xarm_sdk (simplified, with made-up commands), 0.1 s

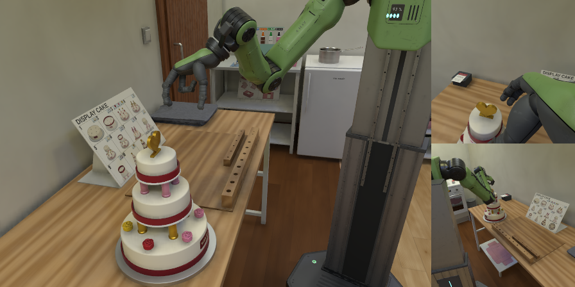R 568 -378 424, 43 11 -89, 28 -96 2, 71, tips 15 4 125, 24 90 125, 6 89 125, -10 40 66. Base. Camera 1128 123 676, -72 -53 -44, -58 81 -3
arm.set_servo_cartesian([567.6, -378.3, 424.3, 178.6, -26.6, 16.8])
arm.set_gripper_position(625)
arm.move_thumb(14.6, 3.9, 124.8)
arm.move_index(23.8, 89.6, 125.1)
arm.move_middle(6.0, 89.5, 125.4)
arm.move_ring(-9.9, 39.9, 66.0)
base.move(0.0, 0.0, 0.0)

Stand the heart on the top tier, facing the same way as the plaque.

arm.set_servo_cartesian([555.3, -369.5, 424.1, 178.8, -26.4, 16.7])
arm.set_gripper_position(624)
arm.move_thumb(14.7, 4.0, 124.9)
arm.move_index(24.3, 89.0, 125.9)
arm.move_middle(5.9, 89.7, 125.4)
arm.move_ring(-9.9, 39.9, 66.1)
